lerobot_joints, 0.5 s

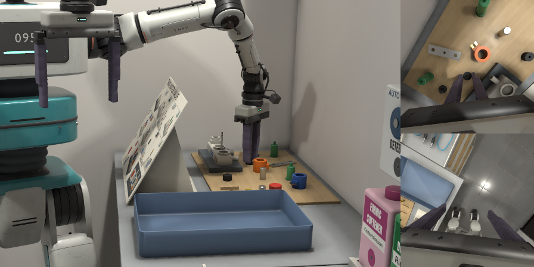R joints 116 6 -91 76 115 -97 72, 440 23 332, 0 0 -100, 0 -100 0, 128. L joints 122 58 108 86 63 48 75, 45 700 30, 0 0 -100, 42 -91 0, 28. Torso joints 383. Base. Camera 1617 -382 566, -84 48 -24, 49 87 2
{"right_j1.pos": 116.1, "right_j2.pos": 5.7, "right_j3.pos": -91.2, "right_j4.pos": 75.9, "right_j5.pos": 115.1, "right_j6.pos": -97.5, "right_j7.pos": 71.6, "right_grip.pos": 100, "left_j1.pos": 122.4, "left_j2.pos": 57.8, "left_j3.pos": 107.9, "left_j4.pos": 85.6, "left_j5.pos": 62.8, "left_j6.pos": 48.2, "left_j7.pos": 74.9, "left_grip.pos": 22, "t1.pos": 382.6, "forward.pos": 0.0, "left.pos": 0.0, "turn_left.pos": 0.0}

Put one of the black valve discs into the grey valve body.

{"right_j1.pos": 116.1, "right_j2.pos": 5.7, "right_j3.pos": -91.2, "right_j4.pos": 75.9, "right_j5.pos": 115.1, "right_j6.pos": -97.5, "right_j7.pos": 71.6, "right_grip.pos": 100, "left_j1.pos": 122.4, "left_j2.pos": 57.8, "left_j3.pos": 107.9, "left_j4.pos": 85.6, "left_j5.pos": 62.8, "left_j6.pos": 48.3, "left_j7.pos": 74.9, "left_grip.pos": 0, "t1.pos": 382.6, "forward.pos": -0.1, "left.pos": 0.0, "turn_left.pos": 0.0}
